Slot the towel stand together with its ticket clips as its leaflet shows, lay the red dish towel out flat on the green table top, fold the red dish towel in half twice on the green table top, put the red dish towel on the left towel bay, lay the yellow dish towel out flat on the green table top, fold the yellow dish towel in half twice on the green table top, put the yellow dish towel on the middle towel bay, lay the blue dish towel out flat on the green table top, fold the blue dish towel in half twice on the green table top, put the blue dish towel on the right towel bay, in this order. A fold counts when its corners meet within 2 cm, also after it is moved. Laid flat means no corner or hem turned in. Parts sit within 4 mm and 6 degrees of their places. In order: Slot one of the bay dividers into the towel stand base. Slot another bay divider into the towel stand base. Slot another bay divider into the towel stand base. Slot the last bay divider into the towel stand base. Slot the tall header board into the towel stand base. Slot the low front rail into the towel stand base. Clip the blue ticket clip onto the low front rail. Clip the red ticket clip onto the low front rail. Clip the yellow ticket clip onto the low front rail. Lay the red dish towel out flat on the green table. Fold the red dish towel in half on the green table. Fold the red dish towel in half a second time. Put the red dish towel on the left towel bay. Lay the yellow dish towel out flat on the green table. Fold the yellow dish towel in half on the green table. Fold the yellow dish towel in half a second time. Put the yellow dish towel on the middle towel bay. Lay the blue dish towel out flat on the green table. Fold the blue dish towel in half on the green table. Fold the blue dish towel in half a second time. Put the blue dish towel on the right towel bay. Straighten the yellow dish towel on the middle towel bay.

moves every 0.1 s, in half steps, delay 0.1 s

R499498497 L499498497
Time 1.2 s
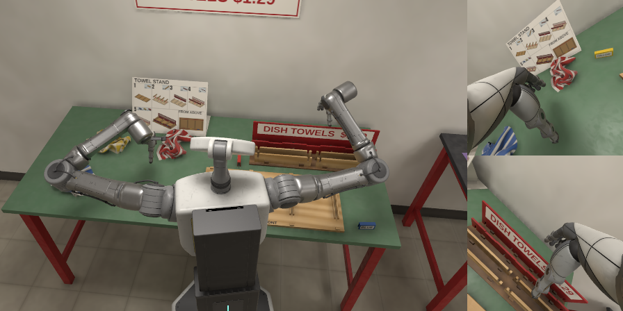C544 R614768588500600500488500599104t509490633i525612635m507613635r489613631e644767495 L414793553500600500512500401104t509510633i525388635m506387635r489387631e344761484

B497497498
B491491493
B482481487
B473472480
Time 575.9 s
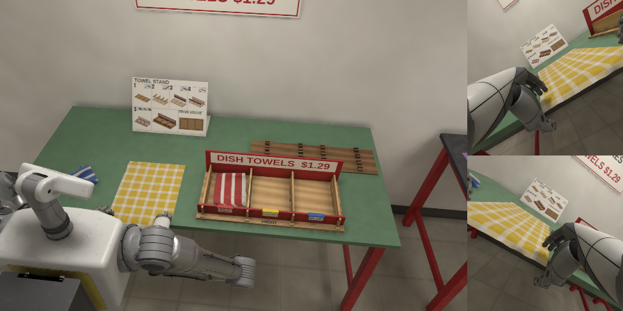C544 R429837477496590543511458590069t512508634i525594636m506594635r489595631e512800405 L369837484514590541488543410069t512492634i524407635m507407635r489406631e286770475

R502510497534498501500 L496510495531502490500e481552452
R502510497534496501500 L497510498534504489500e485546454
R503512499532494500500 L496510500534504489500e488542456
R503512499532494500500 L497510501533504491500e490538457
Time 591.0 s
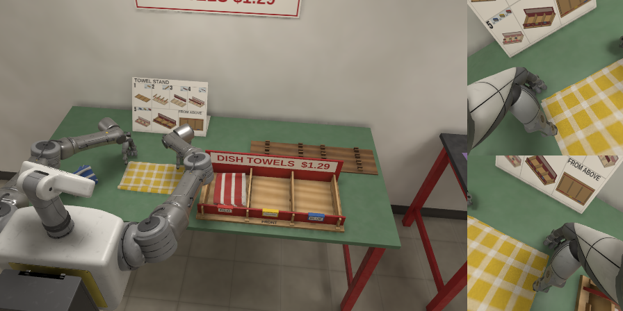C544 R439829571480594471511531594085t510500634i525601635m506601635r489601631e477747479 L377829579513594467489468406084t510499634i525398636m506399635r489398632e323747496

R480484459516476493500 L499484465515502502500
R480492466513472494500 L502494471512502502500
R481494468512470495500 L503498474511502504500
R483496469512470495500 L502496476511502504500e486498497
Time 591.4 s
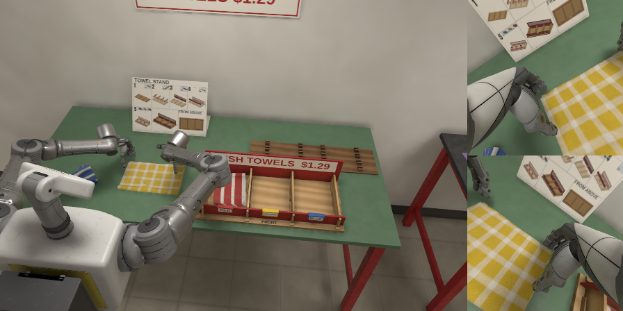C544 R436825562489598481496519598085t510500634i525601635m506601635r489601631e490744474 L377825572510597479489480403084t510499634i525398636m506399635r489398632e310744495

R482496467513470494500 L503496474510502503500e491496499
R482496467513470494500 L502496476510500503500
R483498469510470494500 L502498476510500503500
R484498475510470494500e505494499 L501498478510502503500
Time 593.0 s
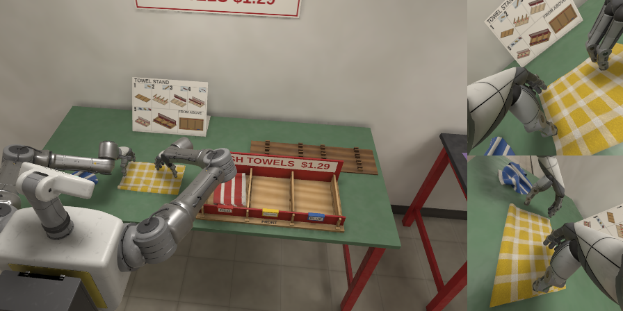C544 R426826552500600499417500556085t510500634i525601635m506601635r489601631e493738474 L379827562502600499488499401084t510499634i525398636m506399635r489398632e302749491

R491506499502466501500 L502504492504500500500
R494510503502468501500 L502510492
R493516505502468501500 L500514496502502501500
R494522506502470501500 L500520496
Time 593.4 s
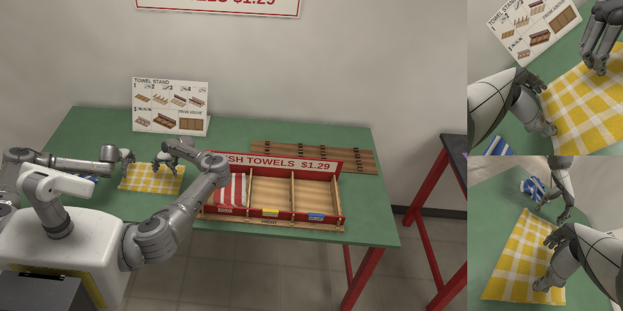C544 R424828553498600500406498533085t510500634i525601635m506601635r489601631e489746475 L379829560501600502488502401084t510499634i525398636m506399635r489398632e302751491

R496524507500474500500 L502522497502500501500
R497524505500482500500 L501522498
R497520501500490500500 L501518498
R499516497e467508506 L499514497
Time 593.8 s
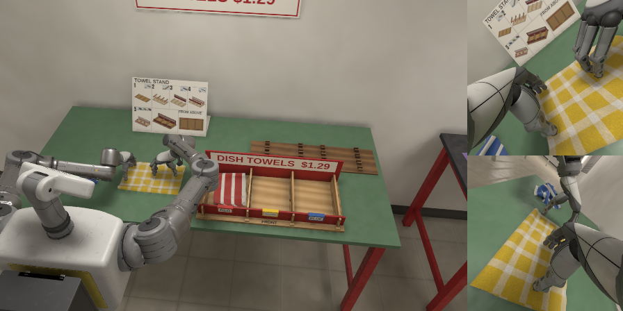C544 R423834555497600500401497515085t510500634i525601635m506601635r489601631e478753477 L380834560500600502488502401084t510499634i525398636m506399635r489398632e303754490

R499510497 L499512497
R499506497 L499508497
R502504497 L499504497
L501500498
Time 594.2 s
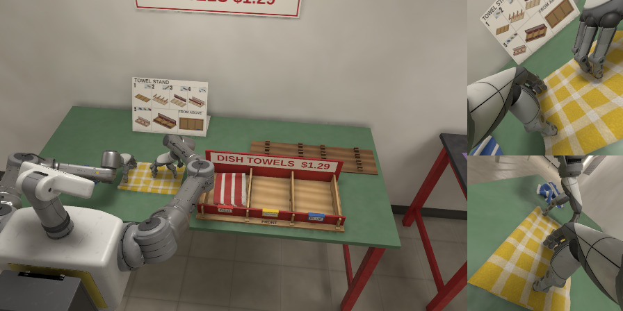C544 R423837555497600500401497513085t510500634i525601635m506601635r489601631e475754478 L379837560500600502488502401084t510499634i525398636m506399635r489398632e304756489

hold
hold
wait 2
R499498497
R500500500 L502498501
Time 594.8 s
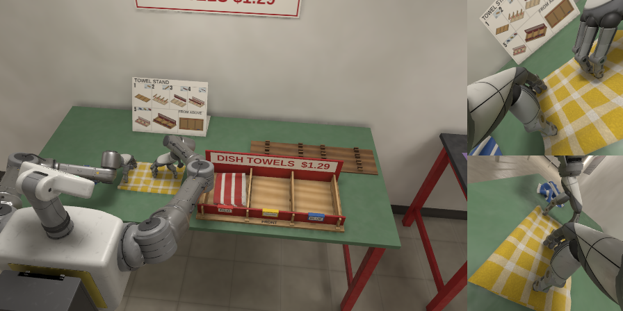C544 R423837555497600500401497514085t510500634i525601635m506601635r489601631e475755478 L379837560500600502488502401084t510499634i525398636m506399635r489398632e304757489

hold
hold
hold
L499500497
R500500496 L499502497
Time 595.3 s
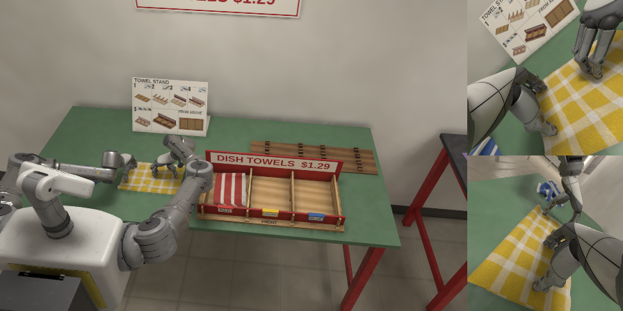C544 R423838556497600500401497514085t510500634i525601635m506601635r489601631e474755478 L380837561500600502488502401084t510499634i525398636m506399635r489398632e304757490

L501502498
R500502496 L501502498
R500502496 L499504497
R499502495 L499504497
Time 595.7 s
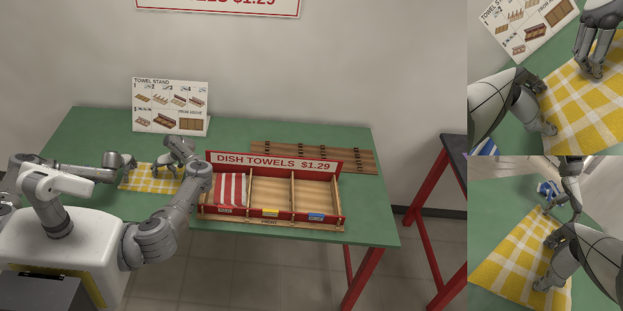C544 R423838556497600500401497514085t510500634i525601635m506601635r489601631e473755478 L380838561500600502488502401084t510499634i525398636m506399635r489398632e304757489

R500500496 L501502498
R500502496t500501500 L501502498
L499504497
R500502496
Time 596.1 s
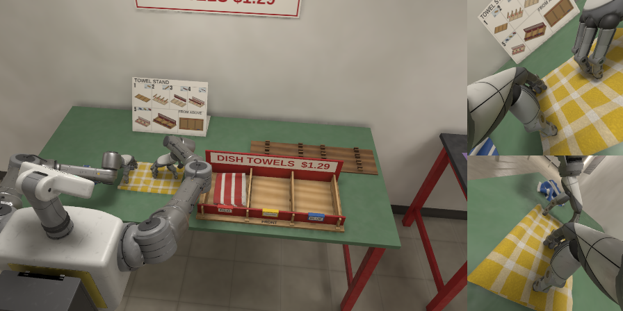C544 R423839556498600500401498514085t510500634i525601635m506601635r489601631e472756478 L380839561500600502488502401085t510500634i525398636m506399635r489398632e305758489

hold
Rt500502500
Lt500499500
L501502498
R502502492502504501500 L503502499500504500500
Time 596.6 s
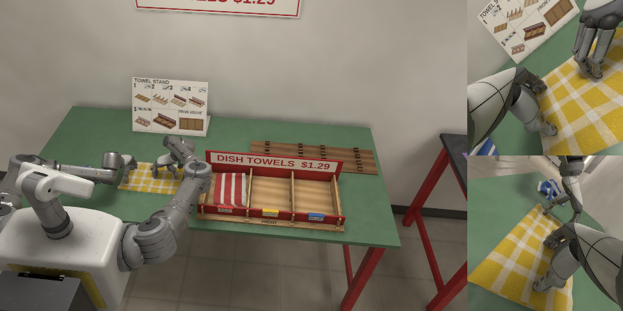C544 R423839556498600500401498514085t510500634i525601635m506601635r489601631e472756478 L380839561500600502488502401085t510500634i525398636m506399635r489398632e305758489

R502502488502508501500t500502500 L504502500500508500500
R505502482499514502500t500503500 L510502503503514499500m501500501
R507502476499518502500 L512502507503518499500m501499501
R506502473501522503500 L512500507500520500500
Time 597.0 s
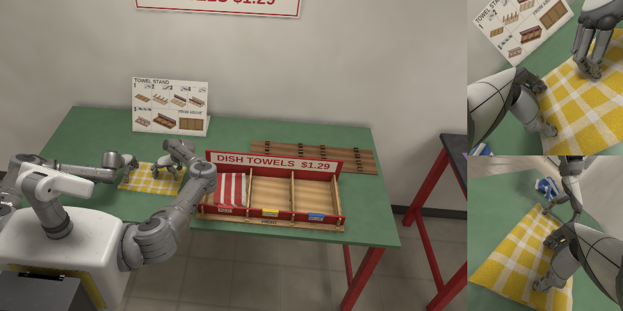C544 R424839554498600500402498521084t511501634i525601635m506601635r489601631e478755477 L381839562500600502480502402086t510501633i525399636m506399635r489398632e305757490

R505504471501524503500 L514502508500522500500t501496501
R505504471499524502500 L515502506501524498500
R503504470499524502500 L515500506501524498500
R501502470501524503500t500500501 L515502506500524500500t500498500i500498500
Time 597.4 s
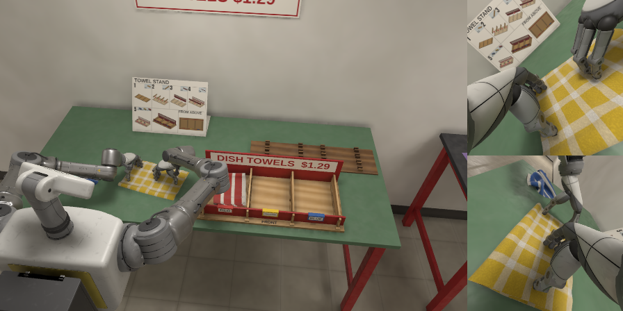C544 R425839549499600501407498537083t511502633i525601635m506601635r489601631e489751473 L384839563501600502465502407085t510500634i525399636m507399636r489398632e306756491

R501504470501524503500 L517502507500524500500t500495501i500501500m500501500r500503500
R501504470499524502500 L516500504501524498500t500490501i500504501m500503500r500505500
R499504469499522502500 L517500503501524498500t500489501i500506501
R496504468501522503500t500501500 L517502503500524500500t500490500i500504500
